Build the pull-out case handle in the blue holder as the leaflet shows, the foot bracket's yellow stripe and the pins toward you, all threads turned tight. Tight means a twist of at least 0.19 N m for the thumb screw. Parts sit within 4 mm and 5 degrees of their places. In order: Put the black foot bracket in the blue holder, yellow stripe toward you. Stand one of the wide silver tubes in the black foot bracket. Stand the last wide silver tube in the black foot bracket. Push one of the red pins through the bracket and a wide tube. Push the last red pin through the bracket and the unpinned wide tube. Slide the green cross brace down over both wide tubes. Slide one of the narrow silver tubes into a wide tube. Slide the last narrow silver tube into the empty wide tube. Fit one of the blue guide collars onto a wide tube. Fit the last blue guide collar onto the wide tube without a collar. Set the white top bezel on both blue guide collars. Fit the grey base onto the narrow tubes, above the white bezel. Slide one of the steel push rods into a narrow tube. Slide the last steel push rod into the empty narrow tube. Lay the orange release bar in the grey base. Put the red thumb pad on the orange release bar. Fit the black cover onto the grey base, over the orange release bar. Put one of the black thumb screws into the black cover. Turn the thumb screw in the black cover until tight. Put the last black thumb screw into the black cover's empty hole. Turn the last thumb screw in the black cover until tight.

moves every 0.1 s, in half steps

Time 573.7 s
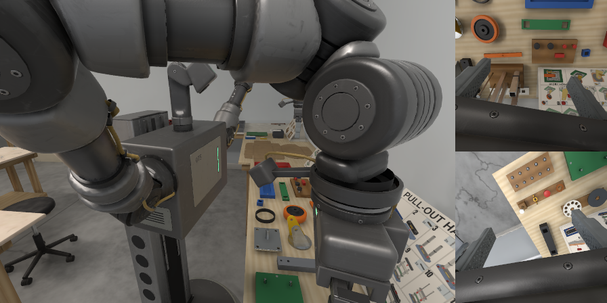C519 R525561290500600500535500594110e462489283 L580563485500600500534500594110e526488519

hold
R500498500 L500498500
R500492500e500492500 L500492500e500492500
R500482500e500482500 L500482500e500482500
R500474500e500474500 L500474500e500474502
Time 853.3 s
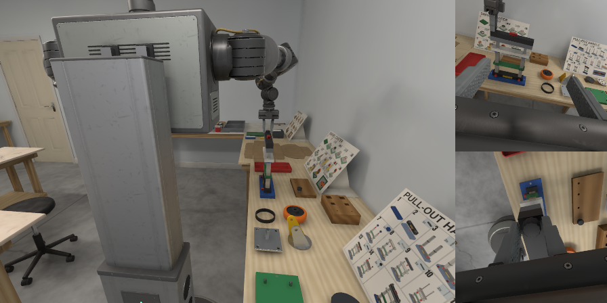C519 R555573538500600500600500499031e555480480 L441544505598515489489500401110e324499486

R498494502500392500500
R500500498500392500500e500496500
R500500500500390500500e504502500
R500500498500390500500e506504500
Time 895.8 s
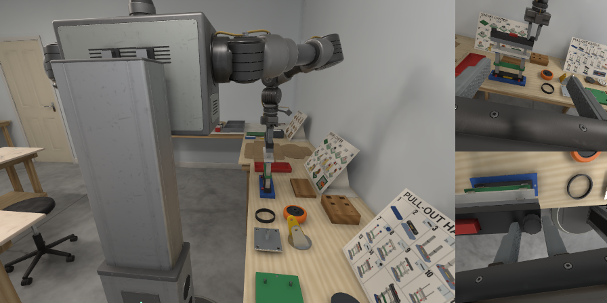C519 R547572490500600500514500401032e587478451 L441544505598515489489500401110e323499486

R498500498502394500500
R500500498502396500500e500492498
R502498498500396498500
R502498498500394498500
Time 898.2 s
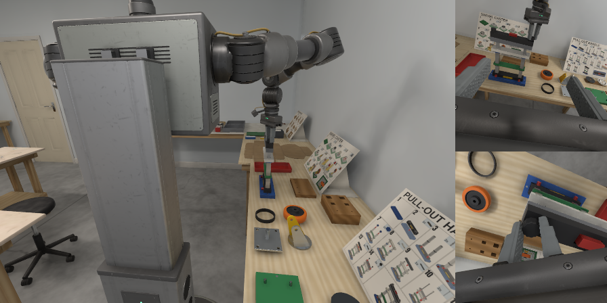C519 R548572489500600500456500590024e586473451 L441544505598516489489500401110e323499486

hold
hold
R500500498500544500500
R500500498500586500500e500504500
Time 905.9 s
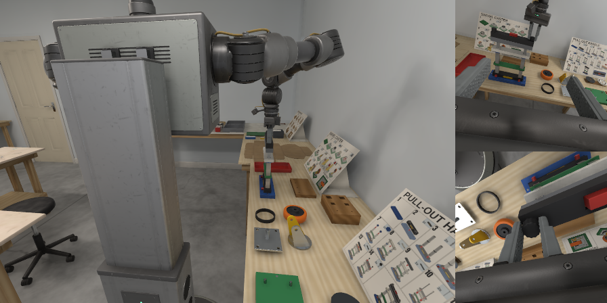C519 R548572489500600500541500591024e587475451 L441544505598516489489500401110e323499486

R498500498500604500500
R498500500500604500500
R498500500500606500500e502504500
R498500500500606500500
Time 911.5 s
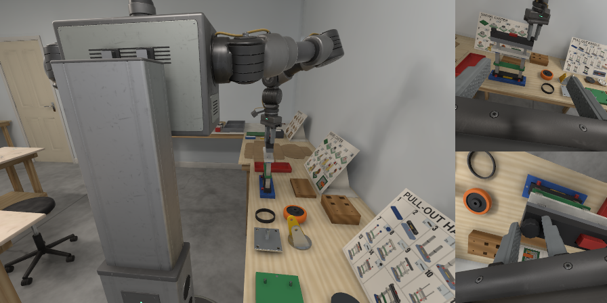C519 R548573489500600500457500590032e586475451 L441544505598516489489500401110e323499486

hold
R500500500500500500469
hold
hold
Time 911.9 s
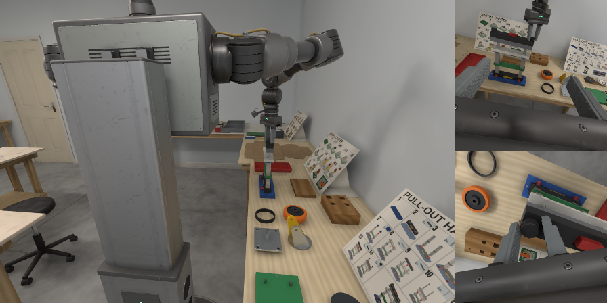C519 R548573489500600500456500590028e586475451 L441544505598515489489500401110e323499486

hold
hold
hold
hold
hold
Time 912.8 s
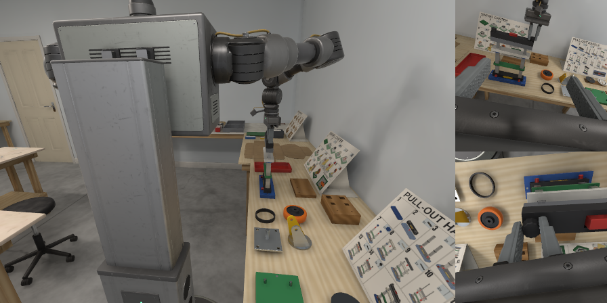C519 R548573489500600500507500600024e587477451 L441544505598516489489500401110e323499486

R498500498500610500500
R498500500500610500500
R498498498500610500500e502504498
R500500498500612500500
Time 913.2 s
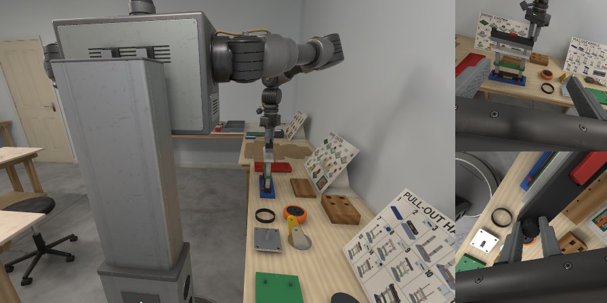C519 R548573489500600500577500563024e587478451 L441544505598516489489500401110e323499486

R498500500500610500500
R498500500500612500500
R498500500500612500500e502504500
R500500500500612500500
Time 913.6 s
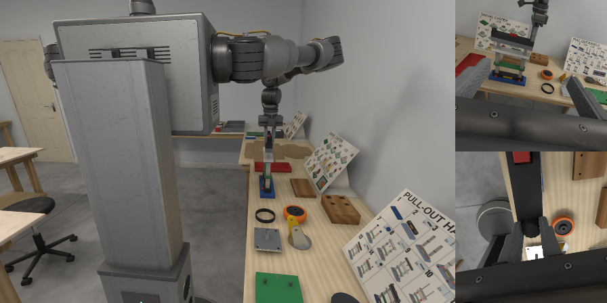C519 R548573489500600500599500487024e587480451 L441544505598516489489500401110e323499486

R498500502500612500500
R498500500500612500500e504504498
R498500500500608500500
R500500500502606500500
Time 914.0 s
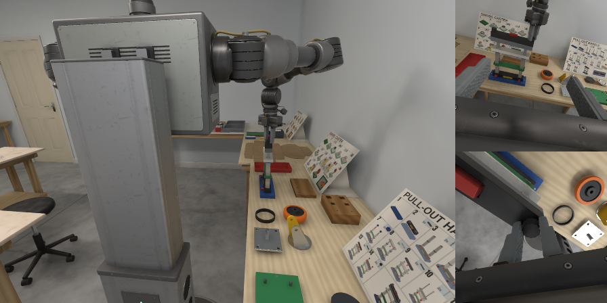C519 R547573489500600500559500419024e587481451 L441544505598516489489500401110e323499486

R500500502502598500500
R500500502502586502500e498490500
R500500502500572502500
R500500500500560500500e500490500
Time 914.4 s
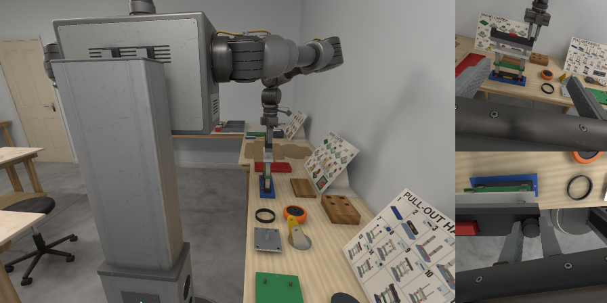C519 R548573490500600500499500400024e587480451 L441544505598516489489500401110e323499486

R500500500500548500500
R500500502500542500500
R500500502502538500500
R500500500502538500500
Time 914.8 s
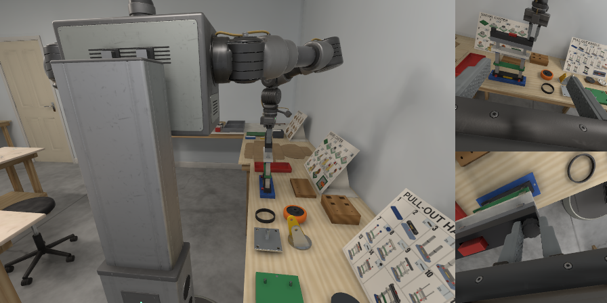C519 R548573490500600500467500406024e587480451 L441544505598515489489500401110e323499486

R500500500500536500500
R500500500500536500500
R500500500500536500500
R502500500500538500500e502496498
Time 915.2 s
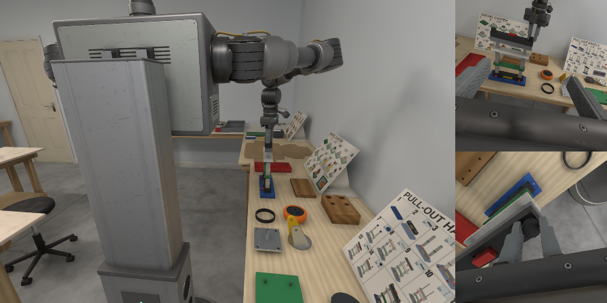C519 R548573490500600500443500418024e587481451 L441544505598515489489500401110e323499486

R502500500502538500500
R500500500500538500500
R500500500500538500500
R500500500500536500500
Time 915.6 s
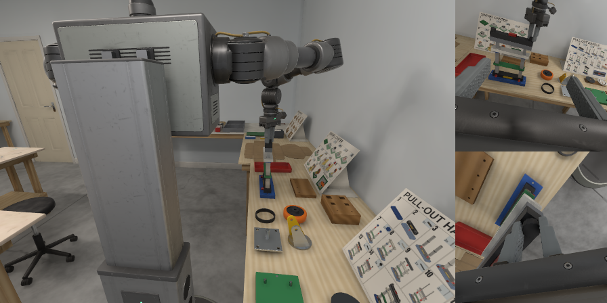C519 R548573490500600500422500437024e588481451 L441544505598516489489500401110e323500486

R500500500500536500500
R500500500500536500500
R500500500500538500500
R500500500500538502500e502494498
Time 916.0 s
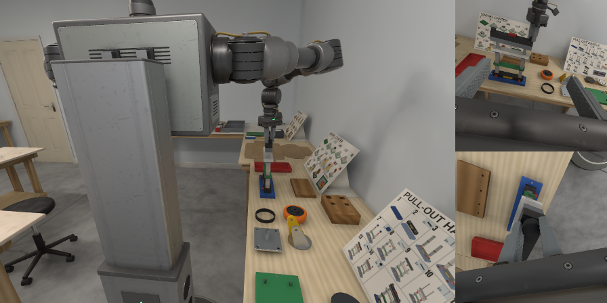C519 R548573490501600500408500460024e588482451 L441544505598516489489500401110e323500486

R502500500500536502500
R502500500500536500500e500484500
R500500500500538500500
R498498500500536500500
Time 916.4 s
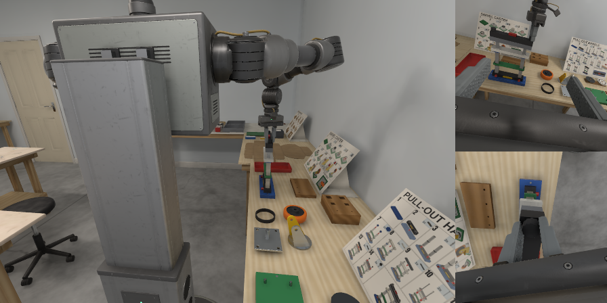C519 R548573490500600500401500487024e588480451 L441544505598516489489500401110e323499486

R500500500500536500500
R502500500500538500500
R502498500500538500500
R500500500500534500500
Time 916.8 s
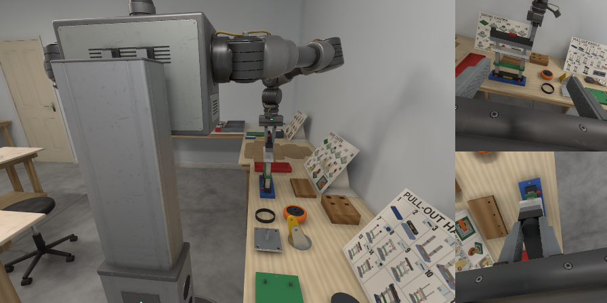C519 R548573490500600500401500514024e588481450 L441544505598516489489500401110e323499486

R500500500500522500500
hold
hold
hold
R500498500500500500510
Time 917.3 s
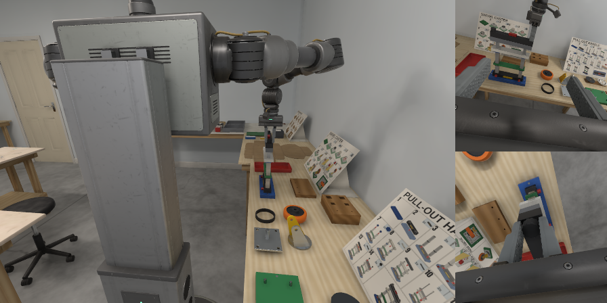C519 R548573490500600500403500524024e588481450 L441544505598515489489500401110e323499486

R500498500500500500508
hold
hold
R498500500500476500500e498492502
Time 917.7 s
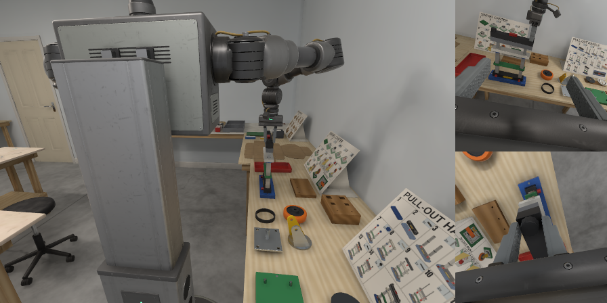C519 R548573490500600500403500524032e588481450 L441544505598515489489500401110e323499486

R498500500500438500500
R498500500500410500500
R498500500500398500500e496490504
R500500500500396500500
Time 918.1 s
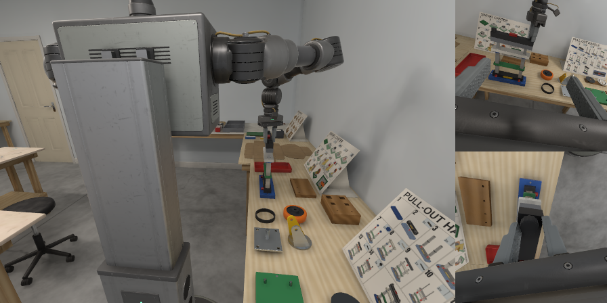C519 R548573490500600500406500467032e587479451 L441544505598516489489500401110e323499486

R500500500500398500500
R498500498500400500500
R498500498502398500500e496490502
R498500500502398500500
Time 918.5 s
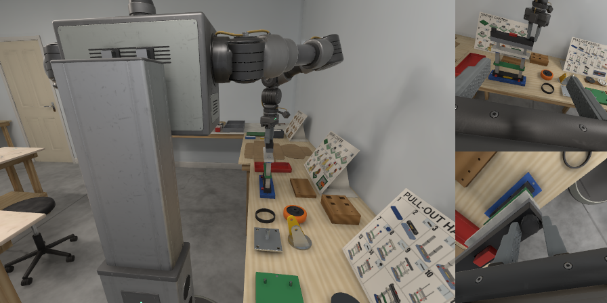C519 R548573490500600500453500412032e587478451 L441544505598516489489500401110e323499486

R498498500500396500500
R498500498500398498500
R500500498500398500500e494490504
R500500498500398500500
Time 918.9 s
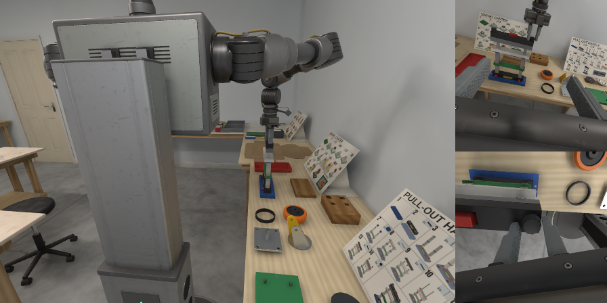C519 R547573490500600500526500403032e586476452 L441544505598515489489500401110e323499486

R502498498500398500500
R500500498500420500500
R500500500500462500500
R500500500500490500500
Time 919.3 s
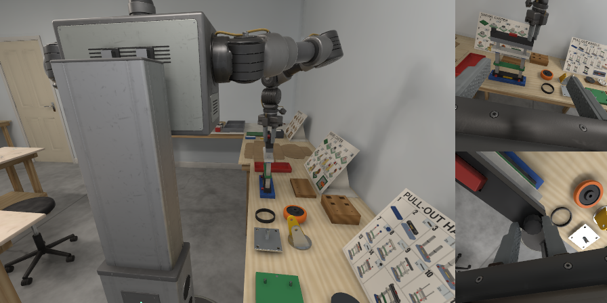C519 R547573489500600500572500431032e586475452 L441544505598516489489500401110e323499486

hold
R500500500500500500469
hold
hold
hold
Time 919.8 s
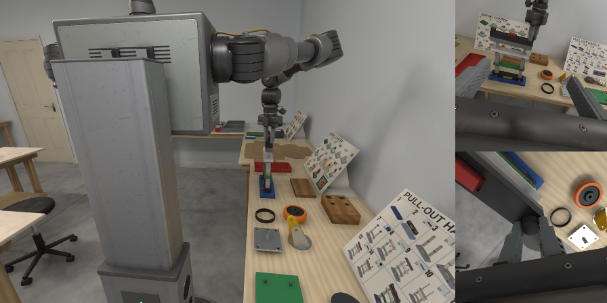C519 R547573489500600500573500431024e586475452 L441544505598516489489500401110e323499486

hold
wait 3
R500500500500516500500
R500500500500530500500
R500500500500536500500
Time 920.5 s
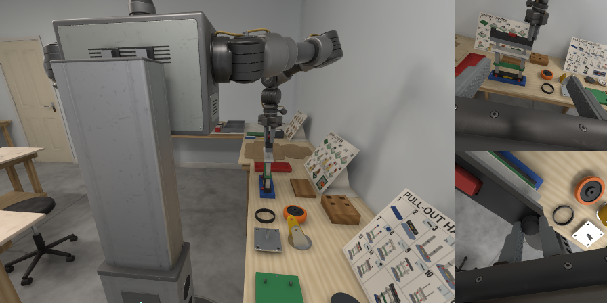C519 R547573489500600500565500424023e586476452 L441544505598515489489500401110e323499486

R500500500500538500500
R500500500500538500500e500496500
R500500500500538500500
R500500500500538500500
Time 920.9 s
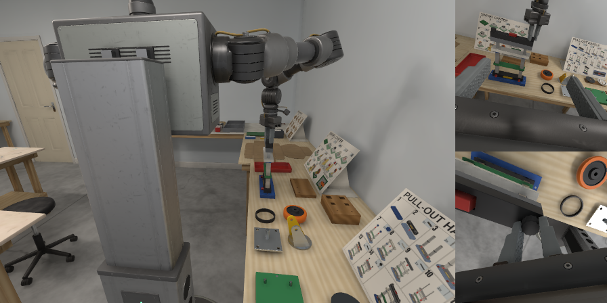C519 R547573489500600500542500409023e586476452 L441544505598516489489500401110e323499486

R500500502500538500500
R500500502500536500500
R500500500500536500500
R500500500500536500500
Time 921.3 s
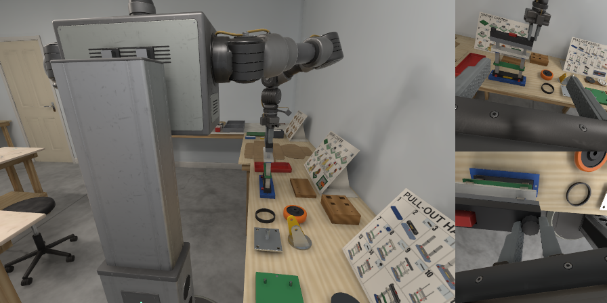C519 R547573490500600501515501401023e587477451 L441544505598516489489500401110e323499486

R500500500500536500500
R500500500500538500500
R500500500498538500500
R500500500498536500500e496496504
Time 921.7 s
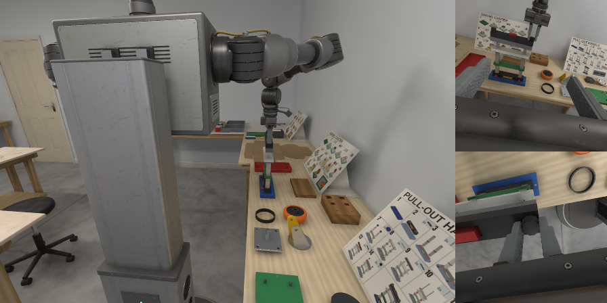C519 R547573490500600501487501401023e587478451 L441544505598516489489500401110e323499486

R500500500500536500500
R500500500500538500500
R500500500500538500500
R502500500500538500500
